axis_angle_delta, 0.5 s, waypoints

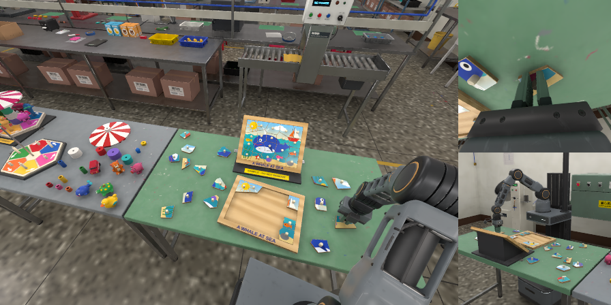R 495 -122 25, 0 0 -100, -18 -98 0, 11. Base. Camera 13 197 776, 63 26 -74, 38 -92 0

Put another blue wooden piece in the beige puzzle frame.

position: -0.4 0.7 3.0; rotation: -0.01 -0.02 -1.00 1.0; gripper: 0.0
base: 0.0 0.0 0.0
